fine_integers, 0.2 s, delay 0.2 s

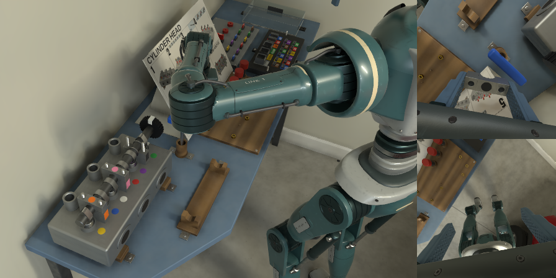R 342 -86 416, 0 0 -100, 0 -100 0, 110. L 356 390 159, 0 0 -100, 35 94 0, 65. Base. Camera -415 815 942, 59 -37 -72, -47 -88 7
34184,-8558,41551,-31375,3,5,11000,35583,38952,15908,5632,30860,-42,6532,0,0,0

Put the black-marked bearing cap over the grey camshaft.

34168,-8557,41558,-31381,-2,-5,11000,32975,48290,19165,9194,30032,-52,5537,-2,-21,1
